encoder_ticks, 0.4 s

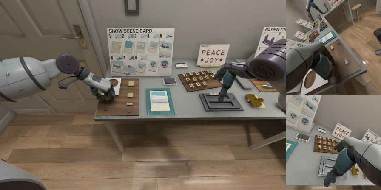R joints 77 53 -45 125 -136 90 -127, 680 -217 156, 0 0 -100, 100 0 0, 119, tips 21 -14 152, 30 130 154, 6 130 155. L joints 43 76 -26 119 98 -60 -45, 536 332 36, 0 0 -100, -30 95 0, 15, tips 21 -33 153, 23 -83 155, 9 -54 93. Torso joints 428. Base. Head 17 51. Camera 213 22 556, 61 18 -77, 29 -96 0
2925,2650,1538,3467,505,3076,608,119,21,-14,152,30,130,154,6,130,155,2533,2908,1754,3403,3165,1371,1532,15,21,-33,153,23,-83,155,9,-54,93,428,0,0,2048,2238,2623

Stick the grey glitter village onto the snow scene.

2925,2650,1539,3467,505,3076,608,119,21,-14,152,30,130,154,6,130,155,2533,2908,1754,3404,3165,1371,1532,8,21,-38,153,23,-79,155,9,-54,93,428,0,0,2048,2237,2623
